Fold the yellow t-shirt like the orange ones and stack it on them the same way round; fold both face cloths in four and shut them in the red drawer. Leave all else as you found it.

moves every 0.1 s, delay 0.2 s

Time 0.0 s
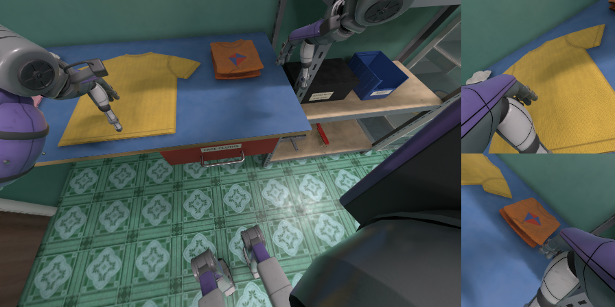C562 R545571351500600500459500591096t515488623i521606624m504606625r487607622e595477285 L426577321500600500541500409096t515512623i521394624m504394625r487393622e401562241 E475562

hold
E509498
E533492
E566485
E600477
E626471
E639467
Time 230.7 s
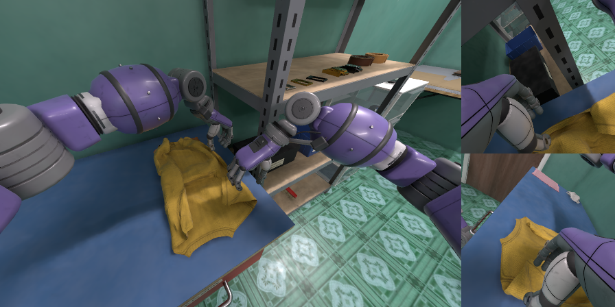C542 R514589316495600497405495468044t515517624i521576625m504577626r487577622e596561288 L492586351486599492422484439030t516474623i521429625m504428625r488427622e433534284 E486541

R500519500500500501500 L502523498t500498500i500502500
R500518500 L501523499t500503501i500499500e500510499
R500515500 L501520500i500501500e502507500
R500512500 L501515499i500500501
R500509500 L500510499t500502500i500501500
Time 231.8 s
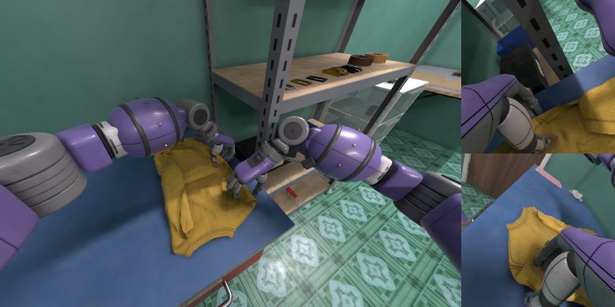C542 R513601316494600497406493468044t515517624i521576625m504577625r487577622e596565286 L494600350488599493421486440032t515477624i521429625m504430625r488429622e433541283 E486541

R499502500t501513498i499493499m500496499r500494500 Lt501487497i500506499m500504499r500505500
Rt502524494i499487497m500493498r500495500 L500502500t502476493i499512497m500508498r500505500
R499502499t502524493i499486497m500491498r500496500 Lt502477492i499513497m500508498
R499501499t502521493i500486497m501491498r500496500 Lt501486496m500506499r500503500
Rt501510497m501493499r500495500 L500500500t500498500i500504500r500504500
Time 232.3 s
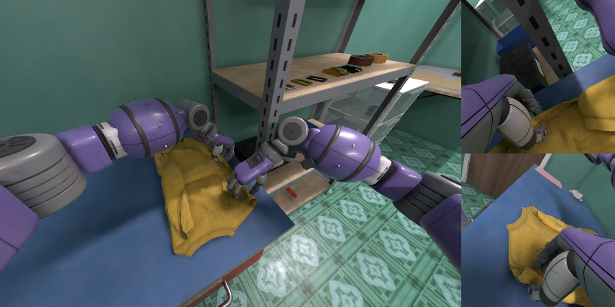C542 R513601316494600497406493468007t517542619i520562623m504568623r487569622e596565286 L493601350488599493421486440001t517455619i520440623m504438623r488436622e433542283 E486541

R499500499t500502501i500496500m500495500r500494500 Lt500502501i500502500r500504500
R498500499t500499502i500497500r500495500 Lt500503502m500501501r500504500
Rt499497502i500498500m500499501r500495500 Lt499505502i501500500m500500501r500501500
Rt499496502i500499500m500499501r500496500 L499500500t499509503i501498501m500498501r500498500
R499501499t499495502i500500501r500496500 Lt499511503i501496502r500496500
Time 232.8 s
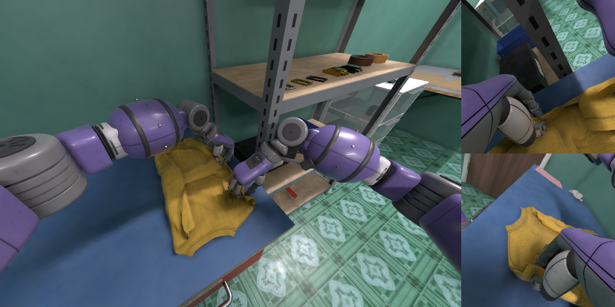C542 R512601315494600497406493468003t517542621i521559623m504562623r487562622e596566286 L493601350488599493421486440003t516458621i520441623m504440624r488440622e433542283 E486541

Rt499498501 Lt499507503i500498502m500499501r500498500
R499501499t500502500i500498500m500499500 Lt500500501i500499500r500504500
R499501499t501506498i500497499m500498500r500499500 Lt501492498i500503499m500502499
Rt501512495i500493498m500496499r500499500 Lt501486496i499506498m500505499r500505500
R499501500t501511496r500498500 Lt501490497
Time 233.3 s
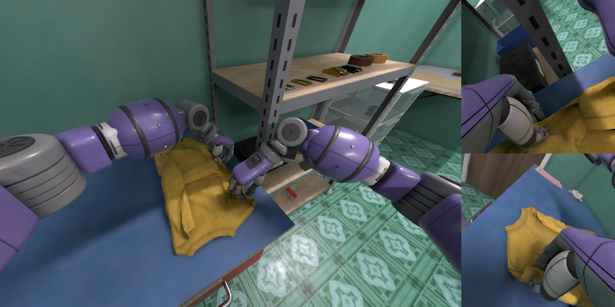C542 R512601315494600497406493468003t516541622i521557624m504560624r487558622e596566286 L493601350488599493421486440007t516462623i521440625m504439625r488442622e433542283 E486541

R499501500t502514494i500492497m500496499 Lt501491497i500505498m500504499
Rt504526487i499484493m500492497 Lt502481490i500512495m501506497r500502500
Rt504531483i499481492m500491497r500499500 Lt504469481i499519491m501510495
Rt504531482i499481491m501491496 Li499520491
R500501500t505531481i499479490m501490496r500498500
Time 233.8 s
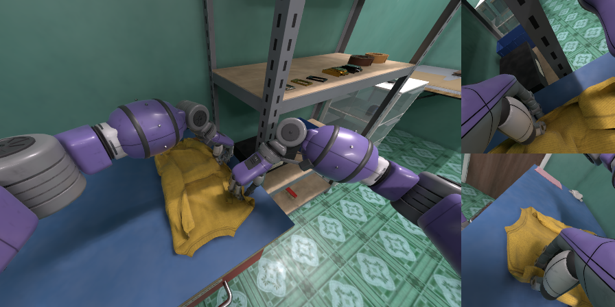C542 R512601315494600497406493468000t516543621i521557624m504557623r487556622e596566286 L493601350488599493421486440000t515456621i519442624m504443624r488444622e433542283 E486541

Rt505531482r500498500 Lt506470482i503521491m500510496
Ri495480491m500489496r500498500 Lt505469482i501522491r500501500
Ri496479491r500498500
Rt506531482i497478490 Lt505469481i502523490m501510496r500502500
Rm501488495r500498500 Lt503469481i497524489m501508497
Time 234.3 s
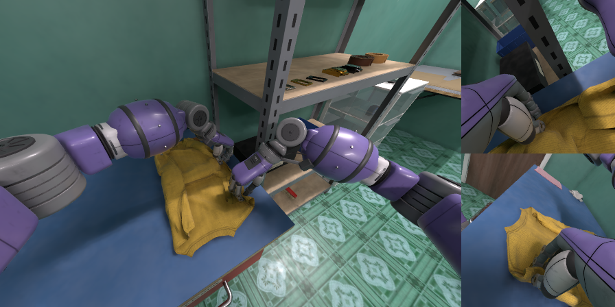C542 R511601315494600497406493467000t515544621i522556624m503557624r487554622e596566286 L493601350488599493421486440000t518454621i522441625m504447623r488446622e433542283 E486541

Rt506532481i498477489 Li497525489r500502500
R500499500500500499500 L499497500500500499500
R500496500501500498500t507532481 L499494500501500498500m501508496
R498493500502500497500i499476489r500499499 L498491499502500496500i496526488r500501500
R497490499502500496500 L498488498503500495500
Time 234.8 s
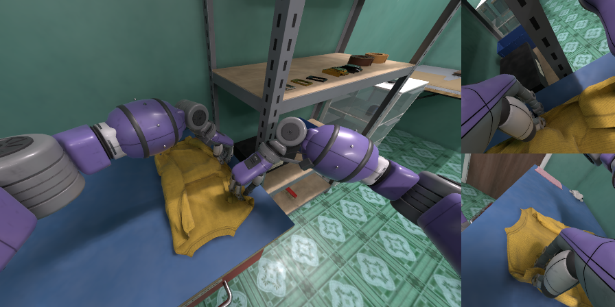C542 R512600315495600497406494467000t514545621i520557625m502556625r487552622e595565287 L493600350489599494421488440000t518451620i524440626m504449623r488448622e432542283 E486541

R497489498503500495500t506532480m502488494r500499500 L496487498503500495500
R496488498503500495500t506533480i498475488 L496487498503500494500t503471482
R495489497503500494500m502488494 L496488498503500494500
R493490496503500493500i498475488 L495488497503500494500i498527488
R493491497503500494500r500499500 L495490497502500495500
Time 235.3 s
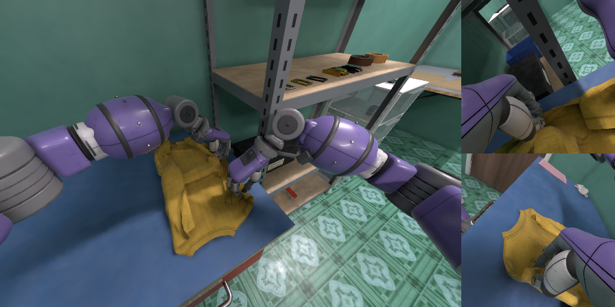C542 R510594314505600503406506467000t514545622i520557625m503556625r487551622e593563290 L491593349500600500420500440000t517451621i521439626m504449623r488449622e424541280 E486541

R495493498503500496500m502487494 L496492498502500496500
R497496498 L498496499t503471481
R499499499501500499500
L500500500
hold
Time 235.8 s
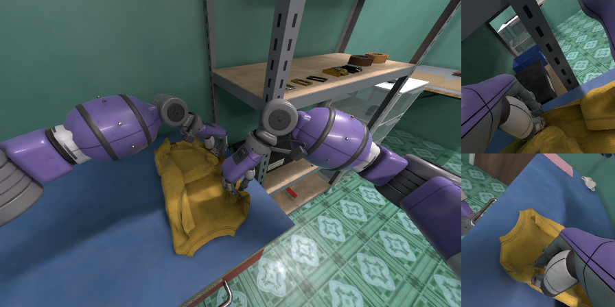C542 R508592313511599506406512468000t515545622i521557626m505556625r487550622e589561293 L490590349505600503420505440000t518451621i522440626m504449623r488449622e420542278 E486541

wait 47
R498498499500500499500 L500497500500500499500
R497496498501500497500 L499493500501500498500e496494499
R494494497502500495500e492493508 L498489499502500497500e493494498
R492492495503500494500 L497487498502500497500
R489493494504500493500 L497486498502500496500
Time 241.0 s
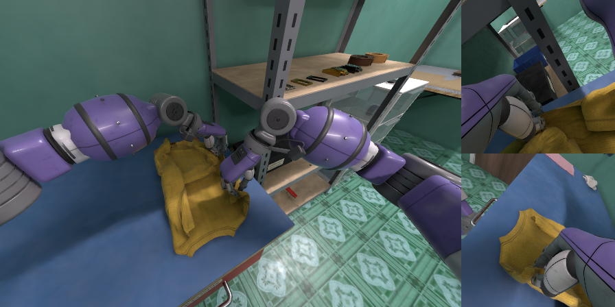C542 R507590312515599507407516468000t515545622i521557626m505556625r487550622e587560295 L490587348507600504421508440000t518451621i522440626m504449623r488449622e418540277 E486541

R487495493504500493500 L495487497503500495500
R486497493504500493500 L491489495504500493500
R486498492504500494500 L488492493504500492500
R485499491504500494500 L485494492504500492500
R486501491504500494500 L483497491504501492500
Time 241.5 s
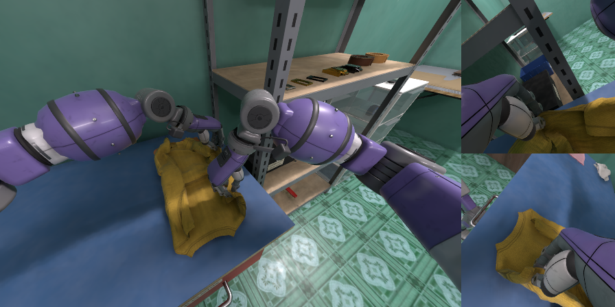C542 R501588309527595515410530469000t515545622i521557626m505556625r487550622e577558301 L487581347517598510422520440000t518451621i522440626m504449623r488449622e411541272 E486541

R486504492503500494500 L483500491505500492500
R486506492503500494500 L484504491504500492500
R487507493503500494500 L485507491504500492500
R488509493503500494500 L486509492504500493500
R489510493503500495500 L487511493504500493500
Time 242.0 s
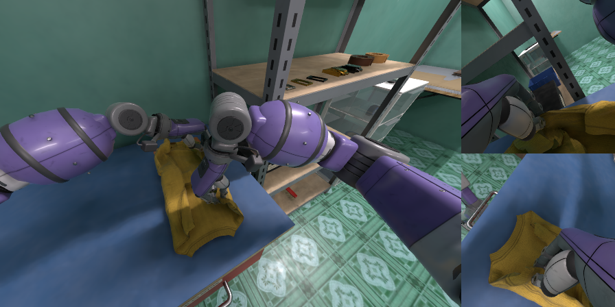C542 R494589305536591520413541472000t515545622i521557626m505556625r487550622e566557305 L479581342530594517425534443000t518451621i522440626m504449623r488449622e401549262 E486541

R489511494503500496500 L488512494503500493500
R492511496503500496500 L490513494503500494500
R494511497502500496500 L493511496503501495500
R495508497501500497500 L495509497502500496500e498509492
R497506498501500498500 L497507498501500497500e498505495
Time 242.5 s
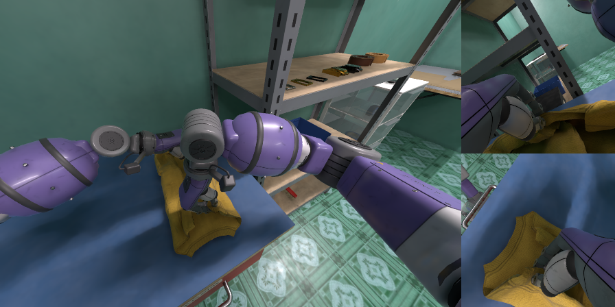C542 R489595303544586525417550474000t515545622i521557626m505556625r487550622e557559306 L473586339541588523430546445000t518451621i522440626m504449623r488449622e397558254 E486541

R499503499i498474487 L499504499
hold
hold
hold
hold
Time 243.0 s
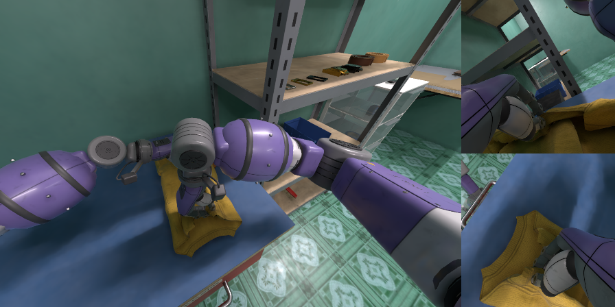C542 R488597302546585526419552475000t515545622i522557626m505556625r487550622e556559306 L472589339544587524432549446000t518451621i523440626m504449623r488449622e396559252 E486541

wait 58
Rt505531482i497476488m500487494 L499500500t502473483i497526488
R499500500t503517492i498485493m499492496r500503500 Lt500487493i498518493m500502499r500498500
R499501500500500501500t500499500i498496498m499499499r500507500 L499500500499500501500t498505502i498507498m500496502r500494500
R499501499499500502500t500491503i499501500m500502500r500508500 L499500499499500502500t497514503i498502499m500493502r500493500
R498500499t500486503i499504500m500506500r500508500 L498499499499500502500t497518504i499499499m500489502r500492500
R497500499499500502500i500502500m500504500r500503500 L498500499499500502500t497514502i499501499m500494501r500497500
R497500498499500503500t500491501i500506500m500506500r500506500 L497500498499500503500t499510501i500495500m500493500r500494500
R498499498498500503500t500499500i500501500m500501500r500502500 L497499498498500504500t500502500i500497500m500498500r500497500
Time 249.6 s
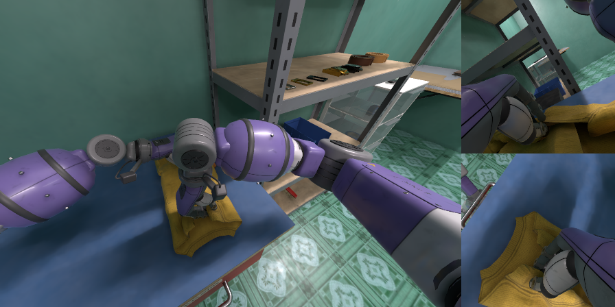C542 R487597302545586525418550474010t515535624i521560626m504560625r487560622e556560305 L472588338542588523431547445010t515465624i521440625m504440625r488440622e396557253 E486541

R497498498498500503500t500495500i500506500m500505500r500507500 L497497498497500504500t500504500i500493501m500494500r500493500
R496498498498500504500t500500499i500501500m500501500r500502500 L496496498497500505500t500501500i500497500m500498500r500497500
R496497498497501505500t500494500i500506500m500506500r500507500 L495496497497499505500t500505500i500494500m500495500r500494500
R496494498497501506500t500499500i500501500m500501500r500501500 L495493498497499505500t500502500i500498500m500499500r500498500
R496490498498502506500t500495500i500505500m500505500r500505500 L495490497497499505500t500505500i500495500m500496500r500496500
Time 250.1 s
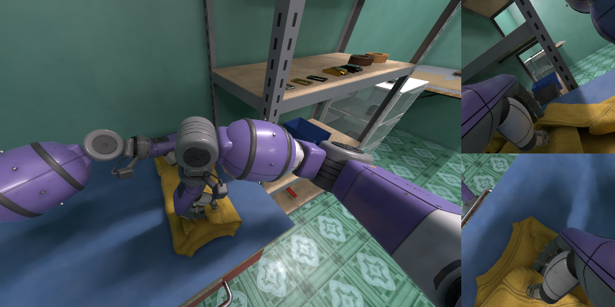C542 R485596300538590521414543472022t515528624i521565626m504566625r487566622e558561305 L469587337534592519427539443024t515473624i521434625m504434625r488433622e395553253 E486541

R496487497498502505500t500499500i500502500m500501500r500501500 L495488497497498504500t500502500i500498500m500498500r500499500
R497488498498501504500t500496500i500504500m500504500r500504500 L495490497497498503500t500503500i500497500m500497500r500497500
R498491499499501503500t500498500i500501500m500501500r500501500 L496492498498499502500m500498500
R501492501499502503500t500497500i500502500m500502500r500502500 L499493498498498502500
R503492502499504503500 L502493498498497502500t501502500i500499500m500498500r500499500
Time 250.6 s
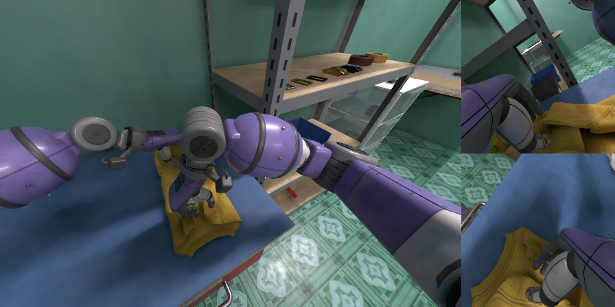C542 R483591299531594517410535473031t515524625i521570626m504570625r487571622e559560305 L467583335528595515427531440032t514477624i521429625m504430625r488429622e394547254 E486541

R507489503500507504500i500502500m500502500r500502500 L503491496497496503500i500499500
R510486504500509506500t500499500m500502500 L504490495496495503500t500502500i500498500m500498500r500498500e499484502
R513484506500511507500t500498500i500502500m500502500 L505488494496493504500t500502500
R515484507499513508500r500501500 L506488493496492505500t500502500i500498500m500498500r500498500
R516487508499513508500t501498500i500502500m500502500r500502500 L506492491495491505500
